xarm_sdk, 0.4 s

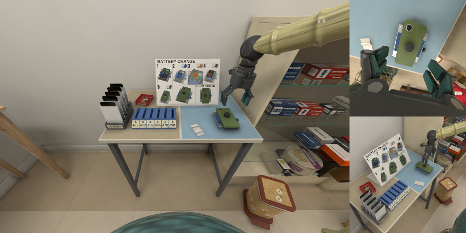R 605 -363 148, 1 0 -100, -12 -99 0, 93. Base. Camera 135 -11 467, 77 -10 -63, -12 -99 0
arm.set_servo_cartesian([604.7, -362.6, 148.2, 180.0, -0.3, -6.7])
arm.set_gripper_position(709)
base.move(0.0, 0.0, 0.0)

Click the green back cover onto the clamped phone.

finish()
